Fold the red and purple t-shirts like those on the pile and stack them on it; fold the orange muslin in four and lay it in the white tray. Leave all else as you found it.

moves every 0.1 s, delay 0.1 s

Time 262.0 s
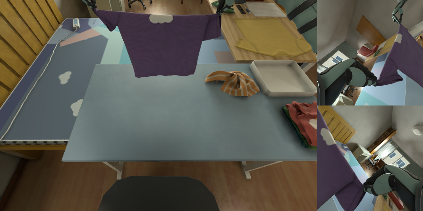C556 R553561390488594532468466588000t512533605i518540605m503537605e599555296 L442556391522594526440534427000t512465605i519458606m503458606e400528293 E500550

R500523511503500501500 L500520511503498499500e508523509
R500524503 L500522502
R500527496500501500500 L500525494500499501500t504470486i496520490m501511494
R500527491498500499500 L501525487499500501500t503477491i497515493m501509496
R500525488498500499500 L501525483498500501500t503482494i498512495m501507497
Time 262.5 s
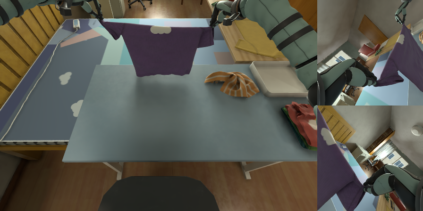C556 R553576394488593534468464588000t512533605i518540605m503537605e599563295 L442570394522593528442536427000t511465606i519458606m502458606e398537294 E500550

R500521484498500499500 L500522479497501502500t503480492i497513494
R499517479497500499500 L500518476497502502500t502476491i496515493m500510495
R500514476497500499500 L500515473498502502500t502473488i493516492m500511494
R500513474496500499500 L500514471497502502500t503471487i494518491m501512494e487494487
R500514473496500499500 L500514471497502502500t505468485i496521489m501513493
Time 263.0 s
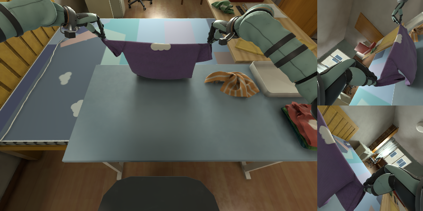C556 R553588384490595529468469589000t512533605i518540605m503537605e605569289 L442582382519595524440531427000t512464606i519458606m504457607e390536287 E500550

R500515474497500499500 L500515472497502502500t505466482i495523487m500514492
R500515476497500499500 L500516473497502502500
R500515477497499500500 L501516474497502502500
R500515477496499500500 L500517474497502502500t505466483
R500516477496500499500 L500517474497502502500
